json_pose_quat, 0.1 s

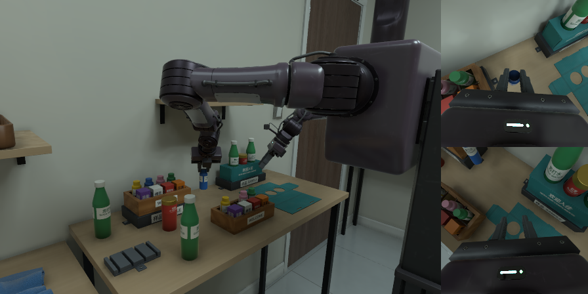R 537 -165 145, 42 39 -82, 68 -73 0, 33. L 631 88 148, 56 -34 -75, -53 -85 0, 23. Base. Camera -181 748 458, 72 -66 -20, -67 -74 3
{"right": {"position": [0.537, -0.165, 0.145], "rotation": [0.112, -0.888, -0.347, -0.279], "gripper": 0.033}, "left": {"position": [0.631, 0.088, 0.148], "rotation": [0.095, 0.900, -0.257, 0.339], "gripper": 0.023}, "base": [0.000, 0.000, 0.000]}

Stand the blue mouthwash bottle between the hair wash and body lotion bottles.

{"left": {"position": [0.598, 0.086, 0.164], "rotation": [0.121, 0.877, -0.328, 0.330], "gripper": 0.020}}
